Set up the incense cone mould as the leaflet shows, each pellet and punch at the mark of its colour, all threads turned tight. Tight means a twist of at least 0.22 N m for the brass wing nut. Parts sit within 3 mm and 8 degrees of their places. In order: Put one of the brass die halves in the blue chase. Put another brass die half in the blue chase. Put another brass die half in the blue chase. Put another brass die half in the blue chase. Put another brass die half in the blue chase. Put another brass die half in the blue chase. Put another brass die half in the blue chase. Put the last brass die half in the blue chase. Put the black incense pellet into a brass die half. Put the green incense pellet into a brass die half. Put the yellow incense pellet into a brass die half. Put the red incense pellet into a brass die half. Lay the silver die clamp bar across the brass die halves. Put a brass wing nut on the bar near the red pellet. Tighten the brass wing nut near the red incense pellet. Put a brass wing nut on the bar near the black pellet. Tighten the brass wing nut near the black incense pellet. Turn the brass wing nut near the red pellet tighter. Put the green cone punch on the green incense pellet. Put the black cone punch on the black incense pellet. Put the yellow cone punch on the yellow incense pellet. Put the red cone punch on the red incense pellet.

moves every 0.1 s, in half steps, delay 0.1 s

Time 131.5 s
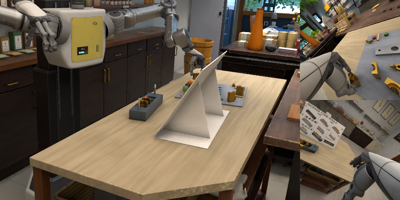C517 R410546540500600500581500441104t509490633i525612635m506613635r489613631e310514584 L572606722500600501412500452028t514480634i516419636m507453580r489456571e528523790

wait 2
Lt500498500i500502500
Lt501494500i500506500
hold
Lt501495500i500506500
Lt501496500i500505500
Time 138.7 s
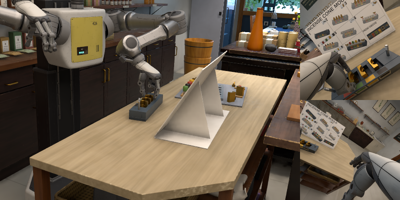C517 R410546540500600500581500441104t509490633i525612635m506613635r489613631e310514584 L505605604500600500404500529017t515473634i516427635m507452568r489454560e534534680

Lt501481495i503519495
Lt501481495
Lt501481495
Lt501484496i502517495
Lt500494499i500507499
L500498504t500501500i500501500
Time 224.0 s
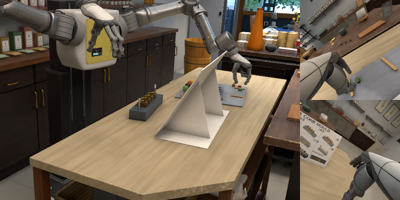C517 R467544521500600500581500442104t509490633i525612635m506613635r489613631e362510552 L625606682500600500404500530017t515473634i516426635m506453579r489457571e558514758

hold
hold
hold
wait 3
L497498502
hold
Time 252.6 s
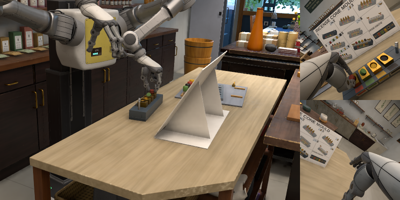C517 R466544520500600500581500442104t509490633i525612635m506613635r489613631e363510552 L507601612503600500404503529006t516464634i517433635m507452569r489454562e538504669

L499506503
L499498503
hold
hold
hold
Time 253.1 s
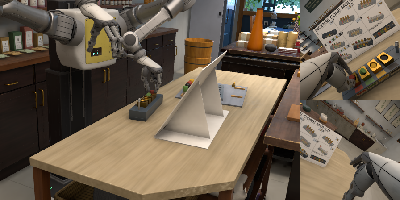C517 R467544521500600500581500442104t509490633i525612635m506613635r489613631e363510552 L507601612503600500404503529005t516464634i517433635m507452569r489454562e538505669

hold
hold
Lt500497499i500504499
Lt500499500i500501500
Lt500501500i500499500
hold
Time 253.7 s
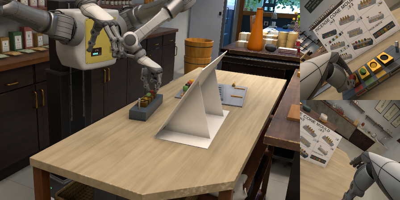C517 R467544521500600500581500442104t509490633i525612635m506613635r489613631e363510552 L507601612503600500404503529006t516465634i517433635m507452569r489454562e538505669

Lt500501500i500499500
Lt500501500i500499500
Lt499504500i500496500
Lt499505500i500495500m500502503r500502504
Lt499505500m500500505r500502506
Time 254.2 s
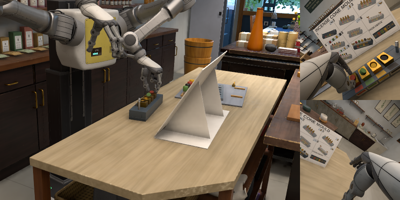C517 R467544521500600500581500442104t509490633i525612635m506613635r489613631e363510552 L507601612503600500404503529010t516467634i517430635m507452569r489454562e538505669

Li499498500m500500507r500502507
L499494503m499500507r500501505
L499482503m499500502
L499470503m500500502r500500502
L499460503499500503500m500500502
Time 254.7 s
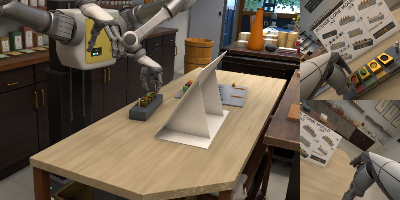C517 R467544520500600500581500442104t509490633i525612635m506613635r489613631e363510552 L507600612503600500404503529016t515472634i516426635m507453578r489457570e538504669

L499458503501500504500
L502462503501500504500m500500502
L499472503
L499486503
hold
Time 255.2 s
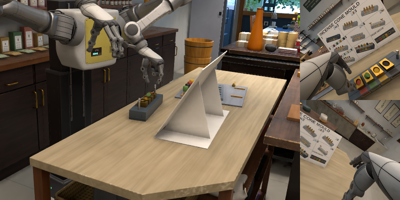C517 R467544521500600500581500442104t509490633i525612635m506613635r489613631e363510552 L507591612500600500404500529016t515472634i516426635m507453580r489456571e539498674

hold
hold
L499498503
L501498504
hold
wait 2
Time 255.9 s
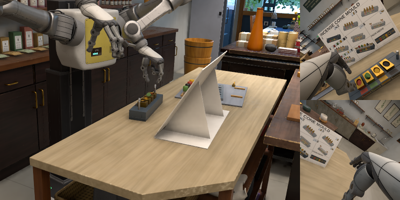C517 R467544521500600500581500442104t509490633i525612635m506613635r489613631e363510552 L507591612501600500404500529016t515472634i516426635m507453580r489456571e539498674

Lt500501500i500499500
Lt499507502i501491502m499500509
Lt497520502i502482502m498492529
Lt496527501i505473501m497464549
Lt496527498i506472498m499442543
Lt497520497i507481497m501453523
Lm503472503
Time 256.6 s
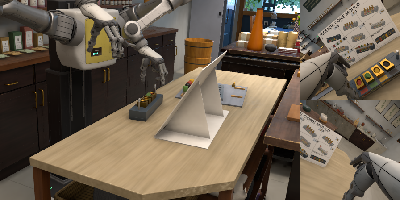C517 R467544521500600500581500442104t509490633i525612635m506613635r489613631e363510552 L507591612501600500404500529075t510499636i521396637m504420631r489456571e539498674

Lm502486500
hold
hold
Li498500500m499513499
Li495500500m498539489
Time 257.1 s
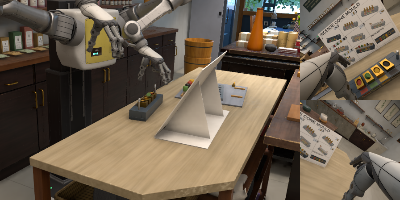C517 R467544521500600500581500442104t509490633i525612635m506613635r489613631e363510552 L507591612501600500404500529103t509510633i525387635m507388636r489456571e539498674

Li492500499m499557465
Lm501547451
Li496500500m502523460
Lm501506480
Lm500501493
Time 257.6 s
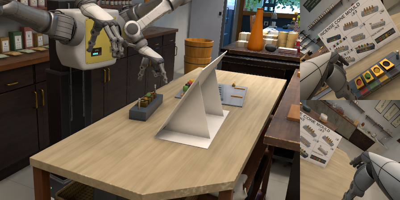C517 R467544521500600500581500442104t509490633i525612635m506613635r489613631e363510552 L507591612501600500404500529074t509510633i517387634m506452587r489456571e539498674

hold
Lm500500499
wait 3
Le514524500
Le525544503
Lt501495501i500506501e524548501
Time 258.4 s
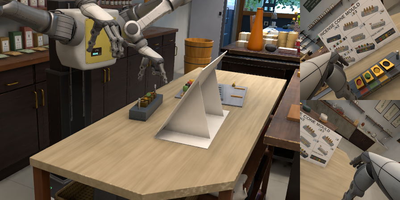C517 R466544521500600500581500442104t509490633i525612635m506613635r489613631e363510552 L507590612501600500404501529073t509510633i516388634m506453580r489456571e540499674

L499502498503500501500t501492501i500509501
L497502495506500498500t502490501i500511501
L495502492512500497500t502490500i500510500
L493502490516500495500t502490500i500510500e468486469
L495504489517500494500t502490500i500510500e463486465
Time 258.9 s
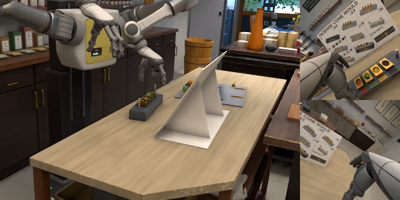C517 R467544521500600500581500442104t509490633i525612635m506613635r489613631e362510552 L507591611501600505404500529056t510499634i516401636m506453580r489456571e541505672

L496504491517500494500t502490500i500511500
L496502491518500495500t502490500i500511500
L496502491518500495500t502490500i500511500
L495504489519500492500t502491500i500511500
L493504490519500492500t501492500i500505500
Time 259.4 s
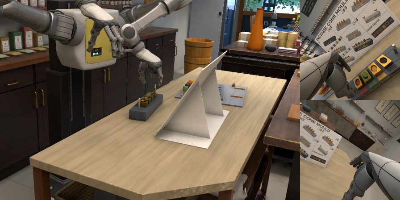C517 R467544521500600500581500442104t509490633i525612635m506613635r489613631e363510552 L506592608506597522404499529031t513483634i516418636m507453580r489456571e533503664

L495502492520500494500t501493500i500505500
L495502492518500495500t499501500i500504499
L496504491517500494500t500497499i501510498m500500497r500500497
L496504491517500494500t500499500i499501500m500500499r500501500
L496504491519500492500t500499500i499499500m500500501r500500501
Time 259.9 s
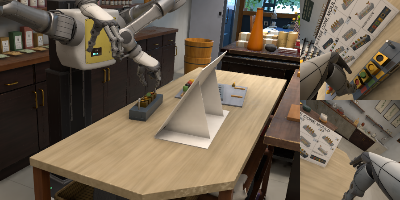C517 R467544521500600500581500442104t509490633i525612635m506613635r489613631e363510552 L505594606511592538404500529019t514476634i517428635m507453580r489456571e525505656

L496504491520500494500t500495500i500502500m500499500r500499500e474528471
L495506492518500495500t500499500i500499500m500500501r500500501e477532472
L496506493517500494500t500499500i500500501
L496506491517502494500i499497500
L495504489517502494500i500498500
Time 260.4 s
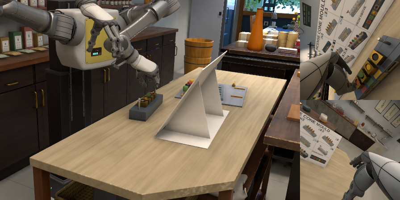C517 R467544520500600500581500442104t509490633i525612635m506613635r489613631e363510552 L504595603515583554404499528016t515473634i517428635m507453580r489457572e518511649

L495506489517500494500i500499500e469532475
L495504492516500495500e480538480
L497504495512500497500e487538484
L499502498508500497500
L498502501e496520493
